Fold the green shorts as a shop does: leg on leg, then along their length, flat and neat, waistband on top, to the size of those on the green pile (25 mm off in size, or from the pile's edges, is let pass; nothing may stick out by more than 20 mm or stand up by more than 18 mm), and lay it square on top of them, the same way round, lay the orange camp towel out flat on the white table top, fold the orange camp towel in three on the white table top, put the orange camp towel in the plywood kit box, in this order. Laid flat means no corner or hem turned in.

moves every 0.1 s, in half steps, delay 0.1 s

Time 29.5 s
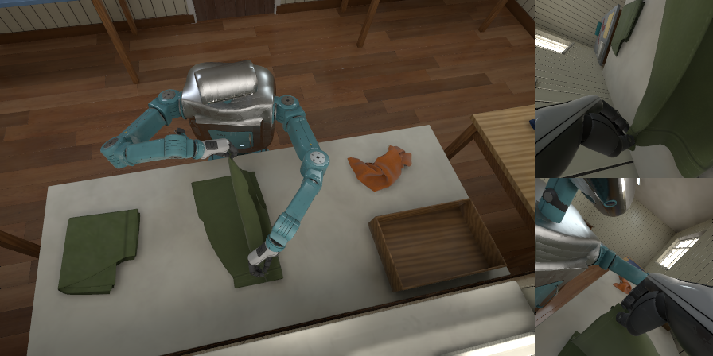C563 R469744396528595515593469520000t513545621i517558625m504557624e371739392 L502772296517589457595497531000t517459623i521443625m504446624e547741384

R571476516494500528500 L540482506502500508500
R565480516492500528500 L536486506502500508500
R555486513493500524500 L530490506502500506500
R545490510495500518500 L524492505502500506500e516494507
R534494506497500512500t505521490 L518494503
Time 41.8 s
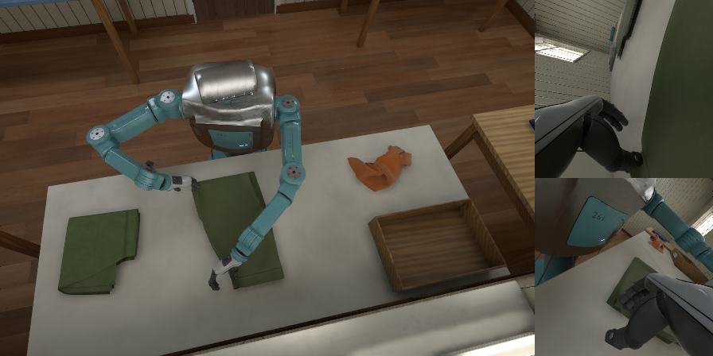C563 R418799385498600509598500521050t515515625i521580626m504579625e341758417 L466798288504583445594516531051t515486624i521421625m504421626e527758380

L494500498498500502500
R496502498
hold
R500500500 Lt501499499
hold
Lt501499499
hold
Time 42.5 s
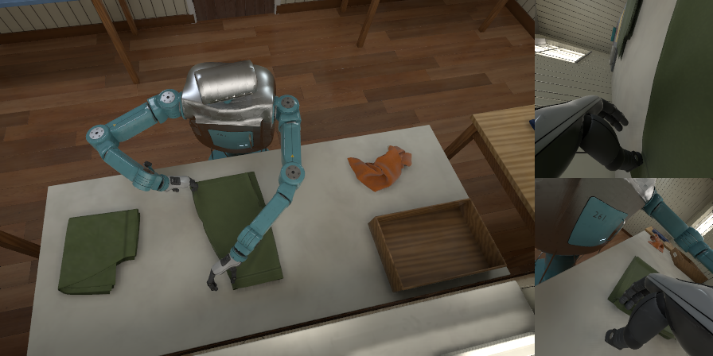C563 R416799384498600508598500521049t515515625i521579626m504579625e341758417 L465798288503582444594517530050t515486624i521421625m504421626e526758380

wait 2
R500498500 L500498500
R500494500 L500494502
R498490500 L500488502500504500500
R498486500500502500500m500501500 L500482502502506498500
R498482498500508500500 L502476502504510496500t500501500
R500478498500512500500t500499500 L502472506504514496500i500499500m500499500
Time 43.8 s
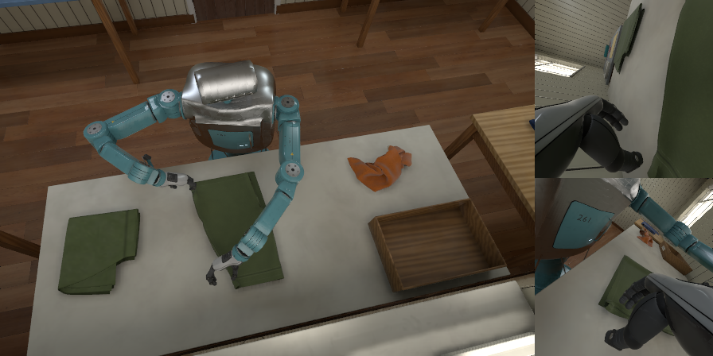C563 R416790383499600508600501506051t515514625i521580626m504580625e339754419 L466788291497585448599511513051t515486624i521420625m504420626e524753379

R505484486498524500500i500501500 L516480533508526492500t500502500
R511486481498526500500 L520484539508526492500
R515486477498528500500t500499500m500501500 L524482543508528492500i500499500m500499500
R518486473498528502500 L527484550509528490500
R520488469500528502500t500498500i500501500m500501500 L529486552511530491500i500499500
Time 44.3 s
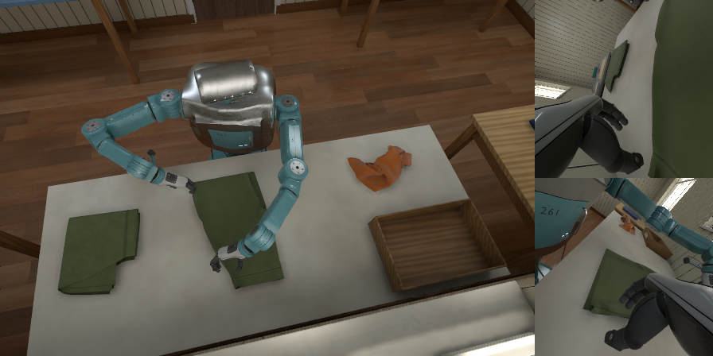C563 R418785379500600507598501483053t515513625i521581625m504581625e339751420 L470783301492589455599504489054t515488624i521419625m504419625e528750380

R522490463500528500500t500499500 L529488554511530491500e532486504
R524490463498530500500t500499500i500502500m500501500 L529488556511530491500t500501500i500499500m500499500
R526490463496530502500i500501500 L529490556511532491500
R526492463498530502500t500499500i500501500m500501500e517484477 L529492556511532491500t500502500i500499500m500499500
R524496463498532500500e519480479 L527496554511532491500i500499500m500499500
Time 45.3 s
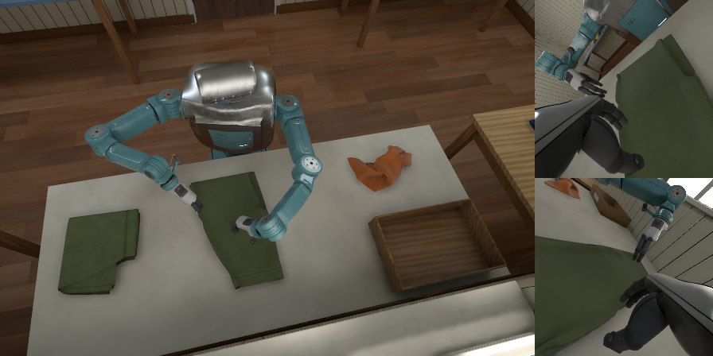C563 R431782361501600504575502434058t515510625i521583625m504583625e349745408 L484780329488596476577494437058t515490624i521417625m504417625e540747381

R525504473498530500500 L519508549511530491500i500499500m500499500
R525504473498530500500t500499500i500501500 L517510549511530491500t500501500i500499500m500499500
R525506473498528502500 L517512549509528490500m500499500e514502503
R525508475496526502500t500499500i500501500m500501500 L517512549509528490500t500501500i500499500m500499500e516502505
R523510477498526502500 L515512547508526492500e512504503
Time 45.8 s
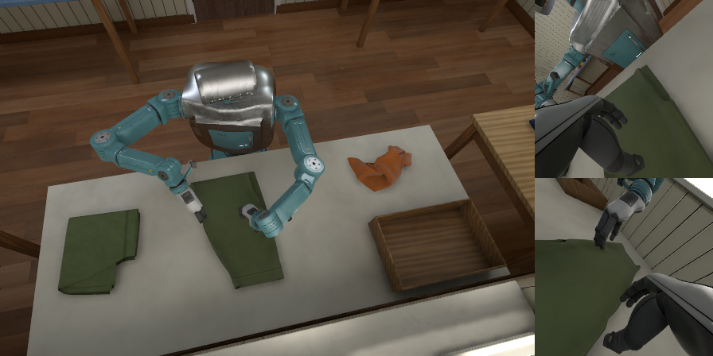C563 R437783353501600503554502416060t515509625i521584625m504584625e357743401 L489782343491599487557494418060t515491624i521416625m504415625e543748382

R523508479498526500500t500499500i500501500 L514514541508526492500t500501500i500499500m500499500e508506502
R521508483498524500500 L512512535508524492500e502498500
R517508485498522502500t500499500i500501500m500501500 L508512531508522492500t500501500i500499500m500499500e500490500
R513506489498520502500 L507510524506520494500e498484500
R511506491498518500500 L505508520506520494500e494484500
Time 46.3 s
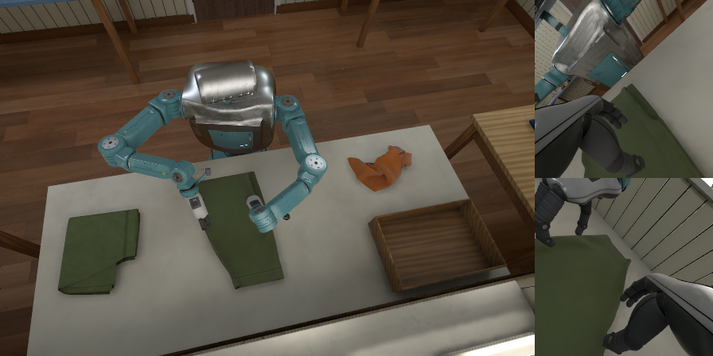C563 R443785348500600501534501406062t515508625i522585625m504585625e365742395 L493785353496600495536497407062t515492624i521415625m504414625e545748383

R508504492498516500500 L503506514506518494500e486486497
R504504496500514500500 L502504508504514496500e488490497
R502502498500508500500 L502500504502508498500e492494498
hold
L500500500
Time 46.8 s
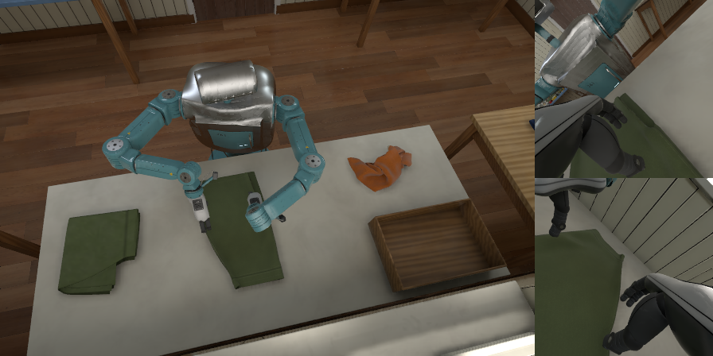C563 R445786347500600500521500402062t515508625i522586625m504586625e369742393 L494786357500600500523500403063t515492624i521414625m504414625e543745382

hold
hold
R500504500 L500504500
R500508500 L500510500
R500516500 L498516498
R502520500 L498520498500502500500
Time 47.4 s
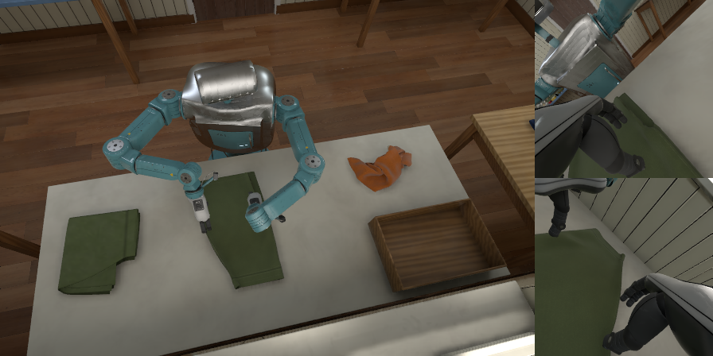C563 R445787347500600500521500402062t515508625i522586625m504586625e369742393 L494788357500600500523500403063t515492624i521414625m504414625e543745382

R500522500 L498522500
R500522500 L498522500
R500524500 L498522500
R502524500e502504498 L498524498
R502522500 L498524498
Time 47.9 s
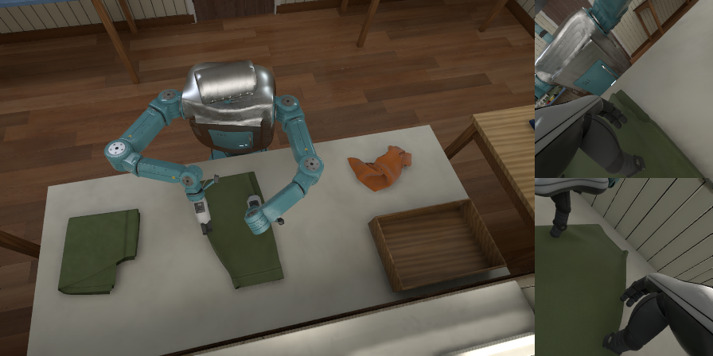C563 R445794347500600500521500402062t515508625i522586625m504586625e369745392 L493793357500600500522500402063t515492624i521414625m504414625e543748382

R500520500 L498522500500502500500
R500524500 L498522500
R500522498 L498522500
R500518498 L498518498e496500500
R500512500 L498510498e496498500
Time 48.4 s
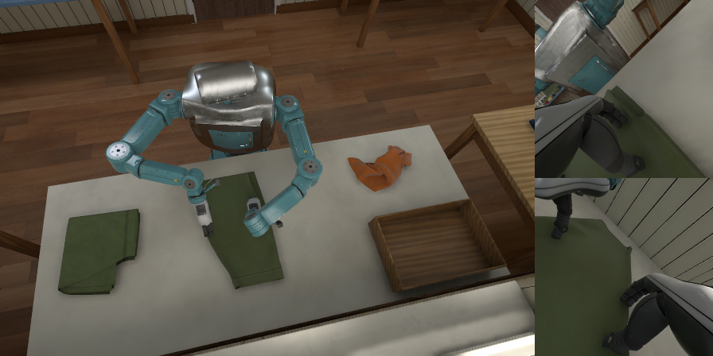C563 R445799346500600500521500402062t515508625i522586625m504586625e369747392 L493799357500600500521500402063t515492624i521414625m504414625e542752382

L498504500
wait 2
Rt501499500
Ri499500500m501500500
R500502500 Lt500501500
R500504500 L500504500
R500506500 L500506500
R500506500t500499499m500501500 L500508500t500501501
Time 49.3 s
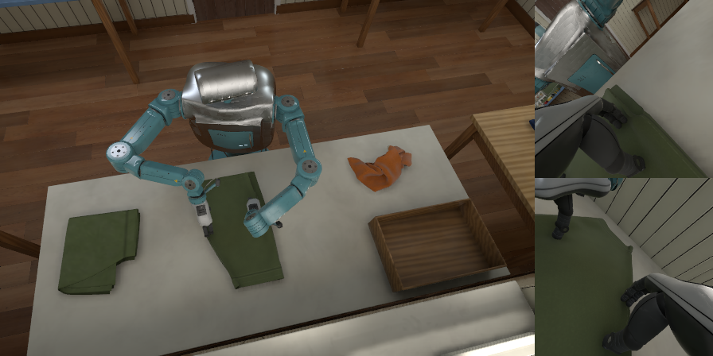C563 R445800346500600500521500402063t515508625i521586625m504586625e369748392 L492800356500600500521500402063t515492624i521414625m504414625e542752382

R500508500
hold
Rt501499500 Lm500499500
hold
Ri500501500 Lt500499499i500503500m500501500
Rt501501501i500499500m500499500 Lt500493499i500507500m500503500
Rt501502501i500498500m500498500 Lt501482498i499513499m500507499
Rt500504500i500497500m500497500 Lt502471496i499521498m500512499
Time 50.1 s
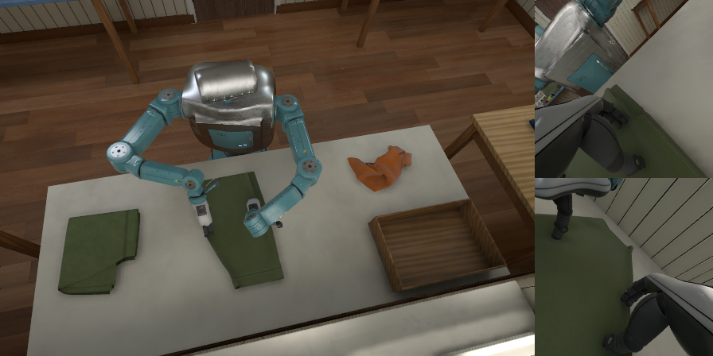C563 R445801346500600500521499402063t515508624i521586625m504586625e369749392 L492801357500600500521500402059t515490624i521417625m504416625e542752382

Rt501507500i500496500m500498500 Lt501475496m500511499
Rt501519498i500489499m500495499 Lt501487498m500509500
Rt502530495i500481498m500490499 Lt500498500m500507500
Rt502529494i500481497m500489498 Lt499503501i500502500
Rt501518496i500487498m500490499 Lt499506502i501497501m500500501
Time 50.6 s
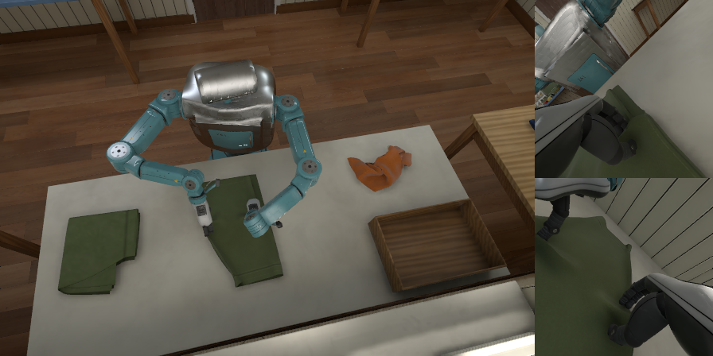C563 R445801346500600500521500402032t516528622i521573624m504578624e369748392 L492801357500600500521500402020t517468622i520435624m504430624e542752382

Rt500503500i500494499m500493500 Lt499513502i501490501m500493501
Rt499495503i500498501 Lt499517502i501485501m500489501
Rt499493503i500500501m500498501 Lt499517501i500485501m500489501
Rt499494502 Lt499514501i500488501m500491501
Rt499495502i500500501m500498501 Lt500512501i500492501
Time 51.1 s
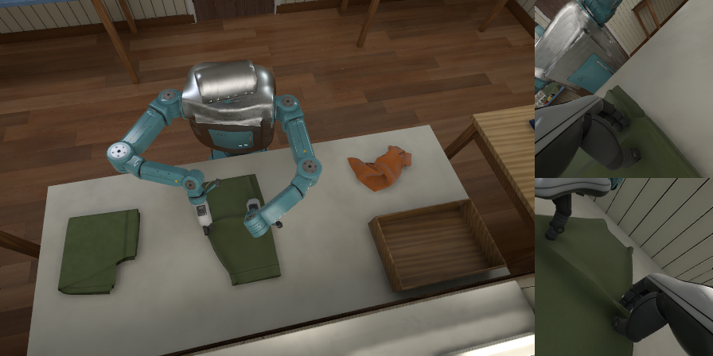C563 R445801346500600500521499402019t516534622i521566624m504569624e369749392 L492801357500600500521500402045t515482624i521422625m504422625e542752382

Ri500501501m500499501 Lt500509500i500493500m500495501
Rt500496502 Lt500507500i500495500
Rt500497501m500498500
Lt500498500i500501500m500500501
Rt499494501i500503501m500501500 Lt500493500i500503500m500501500
Rt499488501i500508501m500507500 Lt501480498i500511499m500505499
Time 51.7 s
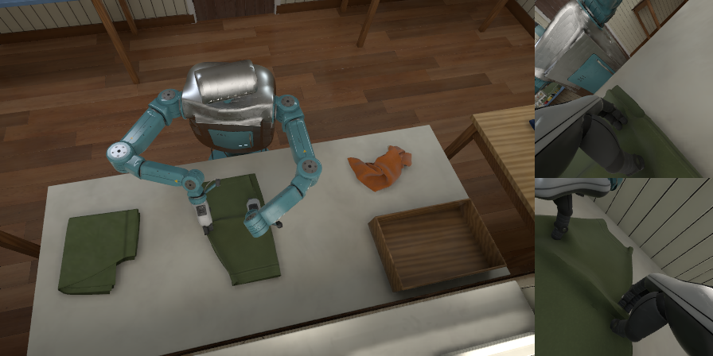C563 R445801346500600500521499402021t516531624i521566625m504568625e369748392 L492801357499600500521500402058t515491624i521417625m504419625e542752382

Rt499485501i500511500m500510500 Lt502469494i500519497m500509498
Rt500486500i500511500m500509500 Lt502469493i499521497m500511498
Rt500488500i500509500m500507500 Lt501482496i500514498m500510499
Rt500489500i500507500m500505500 Lt500498500i500505500m500507500
Rt500491500i501506500 Lt500505503i500501501m500504501
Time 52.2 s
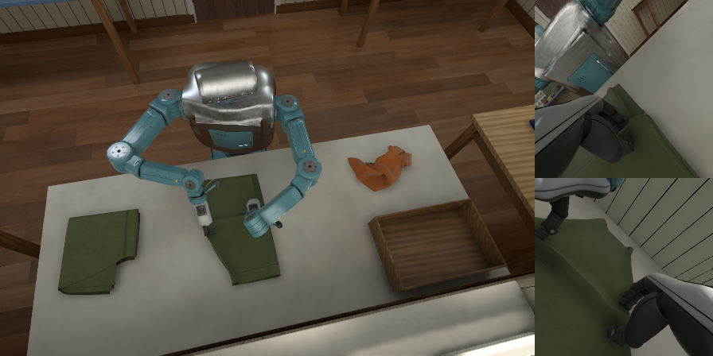C563 R445801346500600500521500402043t515519624i521576625m504578625e369748392 L492801357500600500521500402012t516460619i521436623m504430623e542752382

Rt500498500i500501500m500499500 Lt500506502i500500501
Rt501508500i500496500 Lt499508502i500497501m500499501
Rt501519498i500489499m500495499 Lt499513502i500492501m500494501
Rt502529494i500482497m500492498 Lt499516502i500488501m500491501
Rt502526494i500483497m500492499 Lt500515502i500488501m500491501
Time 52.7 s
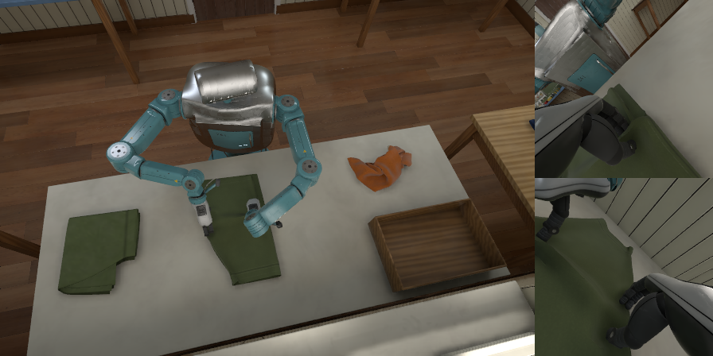C563 R445801346500600500521500402042t515520624i521576625m504578625e369748392 L492801357500600500521500402021t516469622i521434624m504432624e542752382

Rt501511498i500491499m500494500 Lt500513501i501490501m500493501
Rt500499501i500498500 Lt500510501i501492501m500494501
Rt499495503i500500501m500498501 Lt500509501
Rt499495502 Lt500501501i500499501m500500501
Rt499492502i500502501m500500501 Lt500492500i500503500m500501500
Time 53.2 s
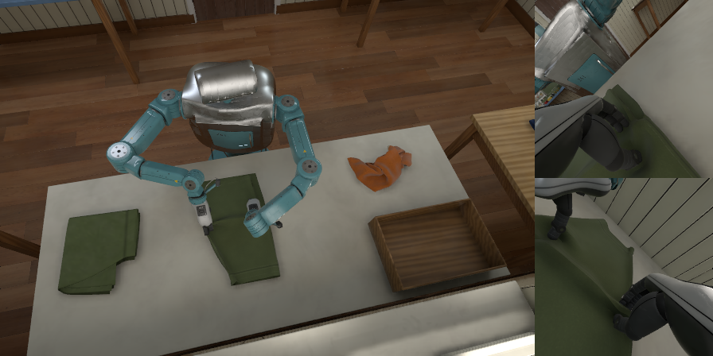C563 R445801346500600500521500402013t516538621i521564624m504570624e369749392 L492801356499600500521500402046t515484624i521424625m504423625e542752382

Rt499487502i500507501m500503501 Lt501483498i500508499m500504500
Rt499484502i500509501m500505500 Lt502475494i499513497m500507498
Rt500485502i500509501m500505501 Lt501481496
Rt500488501i500508501m500504500 Lt500493498i500506499m500504499
Rt500490501i500507501m500503501 Lt499503502i500501501m500502501
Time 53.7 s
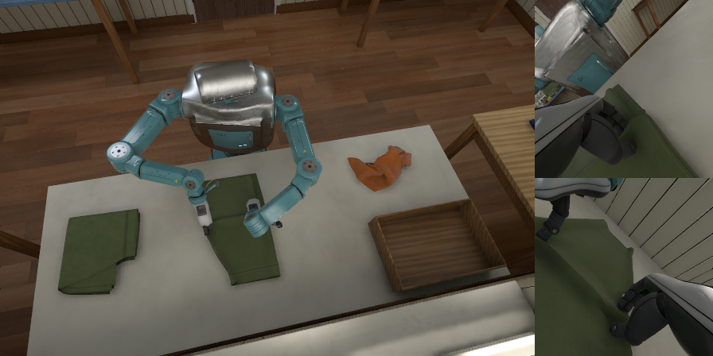C563 R445801346500600500521500402032t515525624i521571625m504573625e369749392 L492801357500600500521500402017t516464621i520434623m504430623e542752382

Rt500491501i500506501 Lt499506502i500499501m500501501
Rt500498501i500501501m500499501 Lm500500501
Rt500506500i500497500m500498500 Lt500506502i500497501m500499501
Rt501515498i500492499m500496499 Lt500509502i501495501m500498501
Rt501521495i500487497m500494498 Lt500511501i501493501m500497501
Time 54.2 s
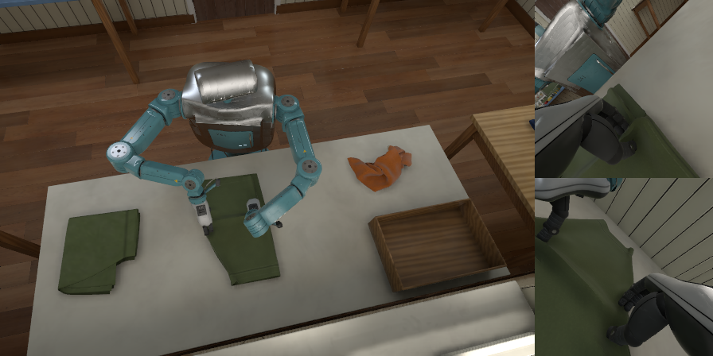C563 R445800346500600500521500402038t515521625i521573626m504574626e369748392 L492801357500600500521500402021t515469623i520434624m504431624e542752382

Rt501514497i500491498 Lt500510501
Rt500504499i500496499m500497500 Lt500509501i500494501m499497501
Rt500497502i500500501 Lt500507501i500495501
Rt500496502i500501501 Lt500502501i500499501m500500501
Rt500494502i500502501m500500501 Lt500499500i500499500m500499500
Rt499491502i500504501m500501501 Lt500494499i500503500m500501500
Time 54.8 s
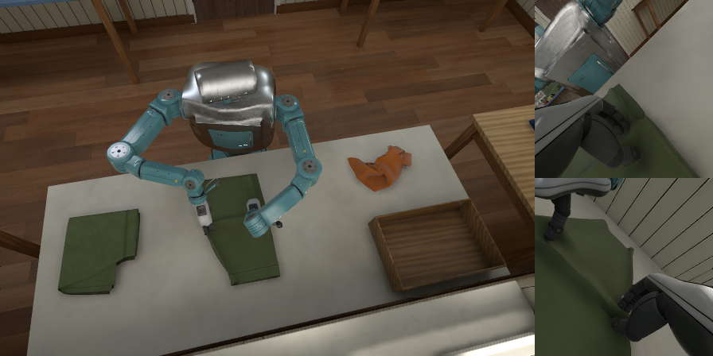C563 R445801346500600500521499402018t516534623i521565625m504569625e369749392 L492800357500600500521500402034t515478624i521429625m504429625e542752382

Rt499490502i500505501m500502501 Lt500489498i500506499m500503499
Rt499490501i500505501m500502500
Rt500491501i500505501 Li500504499
Rt500492500 Lt500499500m500501500
Ri501504500 Lt500502501i500501500
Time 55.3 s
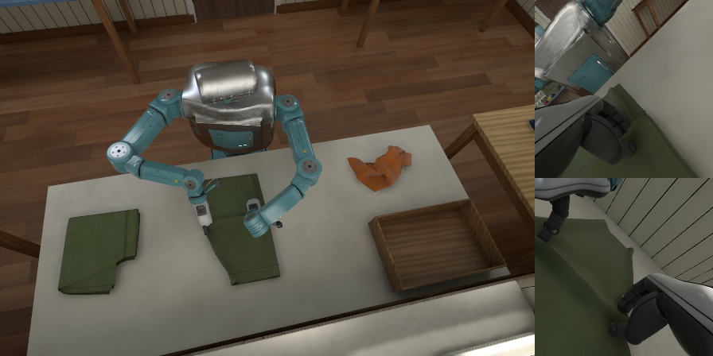C563 R445801346500600500521500402030t515525624i521569625m504571625e369748392 L492801357500600500521500402021t515468623i521433625m504431624e542752382

Rt500502500i500499500 Lt500500501i500501500
Rt500510499i500494499m500497500
Rt501519496i500488498m500494499 Lt500501500
Rt502527491i500483495m500491497 Lm500501501
Rt503523492i499485495m500492497 Lt500498499i500503500m500503500
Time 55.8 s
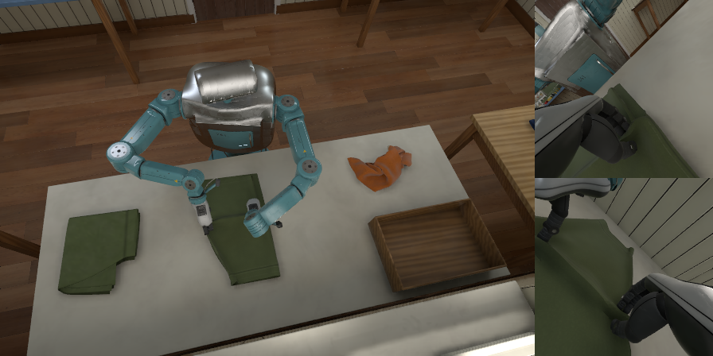C563 R445801346500600500521500402015t516535622i521563624m504567625e369748392 L492801357500600500521500402021t515468623i521433625m504432624e542752382

Rt501512496i499491497m500495499 Lt501493498i500506499m500504499
Rt501504500i500495499m500499501 Lt501490497i500508498m500505499
Rt500500501i500497500 Lt501492498i500506499
Lt501488496i499509497m500505499
Rt500499501i500498500 Lt501487496i499510497m500505499
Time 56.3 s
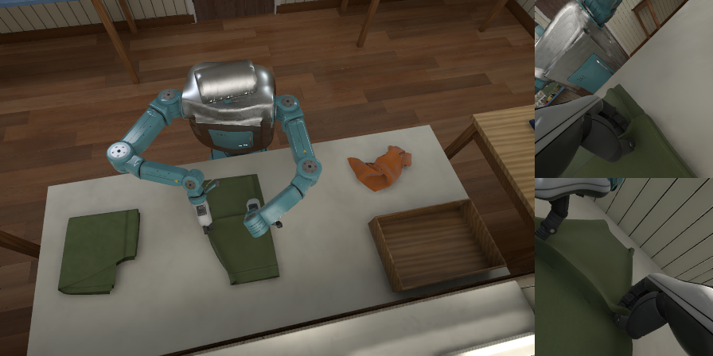C563 R445801346500600500521499402007t516539622i521560624m504563624e369749392 L492801357500600500521500402011t516462622i521438624m504436624e542752382

Rt500501500i500497500m500499500 Lt502481492i499514495m500507498
Lm500507498
Rt501509497i500493498m500496499 Lt502482492i500515495m500507498
Rt502516494i500488496m500494498 Lt502482492
Rt503522490i499484493m500492497 Li500516494m501507498
Rt503522490i499484493m500492497 Lt502481491i499517493m501508497
Rt503523489i499483493 Lt502480491
hold
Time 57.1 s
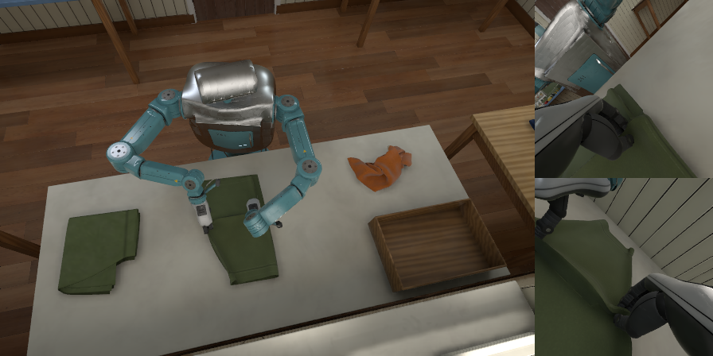C563 R445801346500600499521499402003t516541622i521558624m504560624e369748392 L492801357499600500521500402003t517458621i521440624m504440624e542752382

Rm501492497
Ri498483493 Li500518493
Rt503523489 Lm500508497
hold
Ri499482492 L502508498i498518493
Rm500492497 Lt501479490m500508497
hold
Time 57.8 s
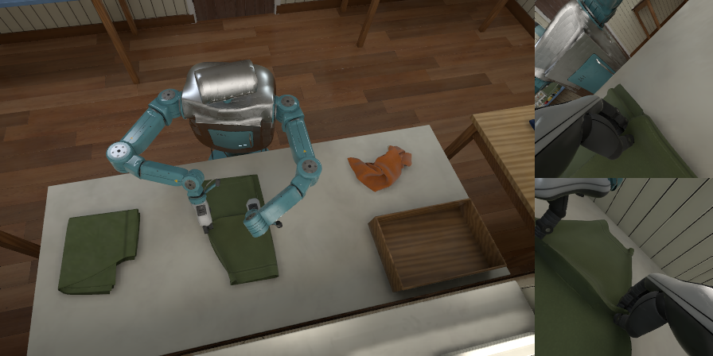C563 R445800346500600499521499402002t516541622i522557625m504559624e369748392 L492800357499600500521500402002t517458621i522440625m504441624e542752382

Rt502524489
Lm501509496
hold
hold
Rm500492497
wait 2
R500504500i496482492 L502504498
R500498500t502525488 L502498498
R500488500 L502488498
R500478502i498481492 L500478500i498518493
